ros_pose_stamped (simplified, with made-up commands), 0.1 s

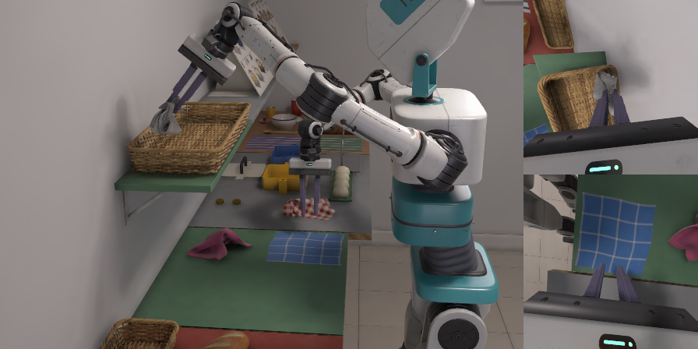R 376 -301 86, 0 17 -98, 100 -2 -1, 28. L 667 146 529, 63 1 -78, 78 1 63, 11. Base. Camera 223 1676 892, 14 -93 -33, -99 -14 -2
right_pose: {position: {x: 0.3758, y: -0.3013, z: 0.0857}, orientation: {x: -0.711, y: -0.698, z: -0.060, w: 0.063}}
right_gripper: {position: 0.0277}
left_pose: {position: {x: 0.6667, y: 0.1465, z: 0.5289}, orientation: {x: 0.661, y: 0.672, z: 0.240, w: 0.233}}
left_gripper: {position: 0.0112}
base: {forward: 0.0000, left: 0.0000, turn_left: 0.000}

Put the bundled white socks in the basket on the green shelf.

right_pose: {position: {x: 0.3758, y: -0.3013, z: 0.0857}, orientation: {x: -0.711, y: -0.698, z: -0.061, w: 0.064}}
left_pose: {position: {x: 0.7087, y: 0.1459, z: 0.5088}, orientation: {x: 0.661, y: 0.671, z: 0.241, w: 0.234}}
left_gripper: {position: 0.0059}
base: {forward: -0.0001, left: 0.0000, turn_left: 0.000}
